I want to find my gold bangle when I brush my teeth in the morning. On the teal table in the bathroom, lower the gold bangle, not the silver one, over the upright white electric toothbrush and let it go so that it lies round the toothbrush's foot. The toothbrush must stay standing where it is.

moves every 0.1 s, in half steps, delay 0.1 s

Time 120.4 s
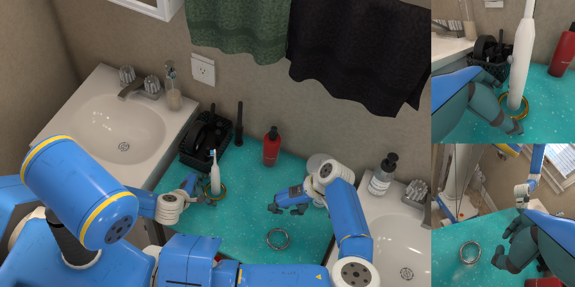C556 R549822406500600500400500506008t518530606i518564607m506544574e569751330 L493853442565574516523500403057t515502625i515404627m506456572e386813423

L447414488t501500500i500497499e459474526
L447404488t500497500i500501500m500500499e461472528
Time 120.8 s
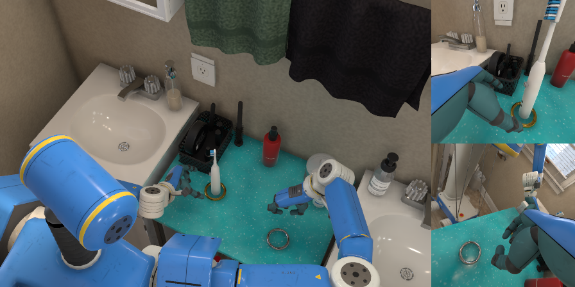C556 R549822406500600500400500506008t518530606i518564607m506544574e569751330 L483837440566574516523500403055t515500625i515404626m506456572e377809428

L461430490
L475452493m500500501
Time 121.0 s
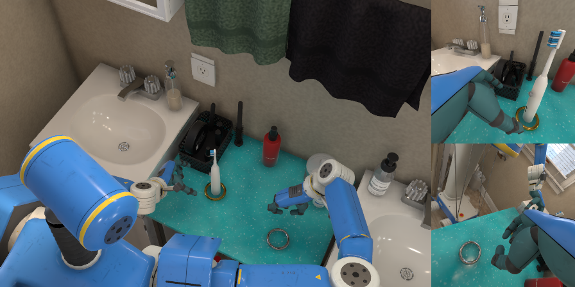C556 R549822406500600500400500507008t518530606i518564607m506544574e569751330 L478829439566574516523500403059t515503624i515402625m506456573e374807430

hold
hold
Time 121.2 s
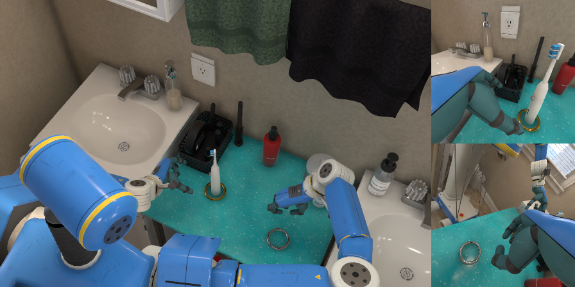C556 R549822406500600500400500506008t518530606i518564607m506544574e569751330 L476825439565574516523500403060t515504624i515402625m506456574e372805430

L498498500
hold
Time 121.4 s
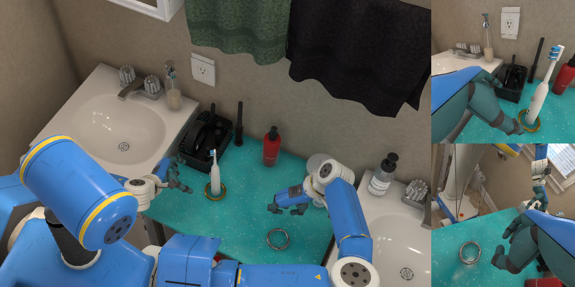C556 R549822406500600500400500506008t518530606i518564607m506544574e569751330 L476825439565574516523500403060t515504624i515402625m506456574e372805431

hold
hold
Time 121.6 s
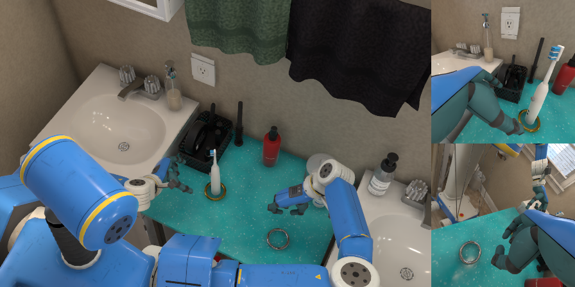C556 R549822406500600500400500506008t518530606i518564607m506544574e569751330 L476825439565574516523500403060t515504624i515402625m506456574e372805431

hold
hold
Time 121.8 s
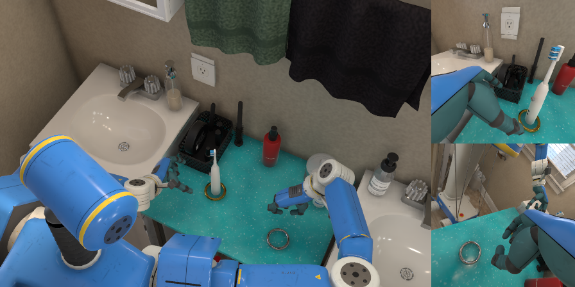C556 R549822406500600500400500506008t518530606i518564607m506544574e569751330 L476825439565574516523500403060t515504624i515402625m506456574e372805431

hold
hold
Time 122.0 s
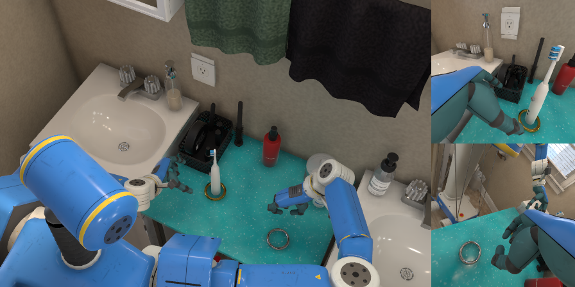C556 R549822406500600500400500506008t518530606i518564607m506544574e569751330 L476825439565574516523500403060t515504624i515402625m506456574e372805431

done
